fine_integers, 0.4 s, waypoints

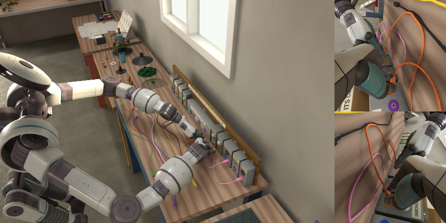R 932 -214 52, 78 2 -63, -1 100 2, 0, tips 21 43 154, 24 72 156, 9 56 79. L 930 -80 51, 77 -1 -63, -1 100 -3, 0, tips 22 -44 153, 24 -73 156, 9 -56 79. Base. Camera 375 -1187 1194, 24 76 -61, 93 -35 -7
93161,-21407,5197,-36,22508,320,0,2079,4337,15364,2397,7166,15608,890,5573,7918,92984,-7985,5136,-283,22555,-242,0,2212,-4419,15297,2426,-7262,15584,899,-5605,7914,0,0,0

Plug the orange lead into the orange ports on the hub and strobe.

93348,-21477,5397,34,22531,296,0,2255,5219,15143,2533,6260,15355,887,5541,7935,93242,-7868,5136,-69,22432,-306,0,2408,-5204,15089,2531,-6448,15361,899,-5607,7915,-9,4,0
